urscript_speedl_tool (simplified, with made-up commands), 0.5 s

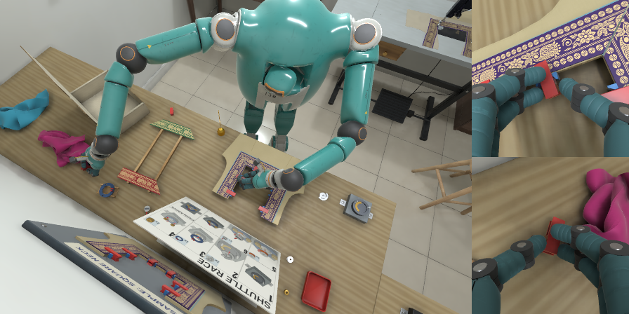R -598 808 320, -69 72 -7, -41 -31 86, 6, tips 0 -13 145, 12 9 146, -12 13 147. L 33 817 278, -62 73 28, 68 33 65, 13, tips 0 17 145, 12 -12 145, -12 -14 145. Base. Camera 858, 0 91 41, 100 0 0

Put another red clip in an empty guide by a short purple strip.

right: speedl(in_tool([0.000, 0.000, 0.000, 0.00, 0.00, 0.00]), a=5)
right: rq_move(255)
right: set_thumb([0.000, 0.000, 0.000])
right: set_index([0.000, 0.000, 0.000])
right: set_middle([0.000, 0.000, 0.000])
left: speedl(in_tool([-0.011, 0.003, -0.010, 0.00, 0.00, 0.00]), a=5)
left: rq_move(206)
left: set_thumb([0.000, 0.000, 0.000])
left: set_index([0.000, -0.003, 0.002])
left: set_middle([0.000, 0.006, 0.001])
set_base([0.000, 0.000, 0.000])
